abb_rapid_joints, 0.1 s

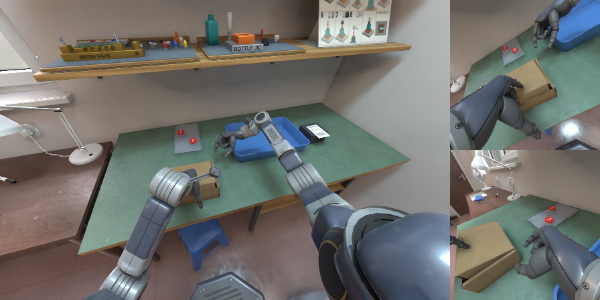R joints 27 62 -42 39 91 -85 -24, 604 -147 116, -42 58 -70, 81 59 0, 26, tips 15 18 125, 15 75 126, 7 43 74, -10 40 66, -22 39 60. L joints -5 29 -36 113 1 -105 47, 427 -11 124, -5 -17 -98, -100 0 5, 72, tips 15 13 123, 15 -105 124, 6 -44 75, -10 -40 66, -22 -39 60. Torso joints 557. Base. Head -16 44. Camera 113 -24 622, 69 -20 -70, -28 -96 0
T_ROB_R: MoveAbsJ [27.3,61.8,-41.9,39.2,91.4,-84.6,-24.1], vmax, fine, tool0;
T_ROB_R: g_MoveTo 26.1;
T_ROB_R: Set_thumb [14.8,18.1,124.7];
T_ROB_R: Set_index [14.8,75.2,125.7];
T_ROB_R: Set_middle [6.5,43.3,74.4];
T_ROB_R: Set_ring [-9.6,40.1,66.2];
T_ROB_R: Set_little [-21.5,39.2,59.9];
T_ROB_L: MoveAbsJ [-5.4,29.3,-36.1,113.0,0.6,-105.3,46.6], vmax, fine, tool0;
T_ROB_L: g_MoveTo 72.0;
T_ROB_L: Set_thumb [15.0,12.6,122.8];
T_ROB_L: Set_index [15.4,-105.3,123.8];
T_ROB_L: Set_middle [6.3,-43.5,74.6];
T_ROB_L: Set_ring [-9.7,-40.3,66.3];
T_ROB_L: Set_little [-21.6,-39.4,59.7];
Set_torso [557.2];
Set_base [0.0,0.0,0.0];
Set_head [-16.1,43.9];

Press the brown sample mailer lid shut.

T_ROB_R: MoveAbsJ [27.4,61.8,-41.9,39.2,91.4,-84.6,-24.1], vmax, fine, tool0;
T_ROB_R: g_MoveTo 26.0;
T_ROB_R: Set_thumb [14.9,18.1,124.7];
T_ROB_R: Set_index [14.4,75.3,125.4];
T_ROB_R: Set_middle [6.5,43.3,74.5];
T_ROB_R: Set_little [-21.4,39.2,60.1];
T_ROB_L: MoveAbsJ [-5.4,29.3,-36.1,112.9,0.7,-105.3,46.6], vmax, fine, tool0;
T_ROB_L: g_MoveTo 71.5;
T_ROB_L: Set_thumb [14.9,12.7,123.2];
T_ROB_L: Set_index [15.4,-104.9,123.5];
T_ROB_L: Set_middle [6.3,-43.3,74.0];
T_ROB_L: Set_ring [-9.7,-40.3,66.4];
T_ROB_L: Set_little [-21.5,-39.4,59.8];
Set_base [0.0,-0.1,0.0];
